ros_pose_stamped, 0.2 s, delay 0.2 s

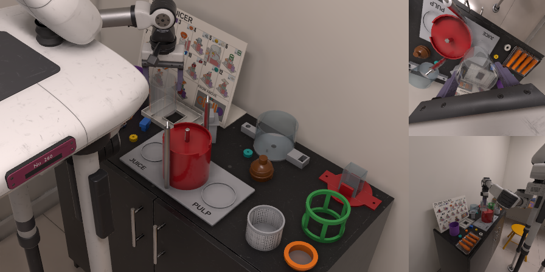R 573 102 280, 0 0 -100, -64 77 0, 79. Base. Camera -380 -844 1267, 58 48 -66, 67 -74 5
pose: {position: {x: 0.5735, y: 0.1017, z: 0.2796}, orientation: {x: 0.340, y: -0.940, z: 0.000, w: 0.001}}
gripper: {position: 0.0791}
base: {forward: 0.0000, left: 0.0000, turn_left: 0.000}

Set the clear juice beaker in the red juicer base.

pose: {position: {x: 0.5662, y: 0.1258, z: 0.1841}, orientation: {x: 0.341, y: -0.940, z: -0.001, w: 0.000}}
gripper: {position: 0.0750}
base: {forward: -0.0002, left: 0.0000, turn_left: 0.000}
